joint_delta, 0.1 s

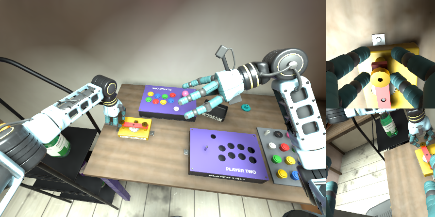R joints 21 39 -3 124 -78 86 -97, 404 -110 380, 7 89 -45, 85 -29 -44, 112, tips 19 -66 131, 19 66 131, -19 66 131, -19 -66 131. L joints 62 20 -72 57 64 -82 -165, 572 152 81, 0 0 -100, 94 -34 0, 23, tips 19 20 131, 19 -20 131, -19 -21 131, -19 20 131. Torso joints 785. Base. Head -7 50. Camera 131 -10 680, 63 -8 -77, -12 -99 0

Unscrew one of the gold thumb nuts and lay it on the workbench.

L483512522529482486713477t500487494i500521491m500522491r500479491 B500500500
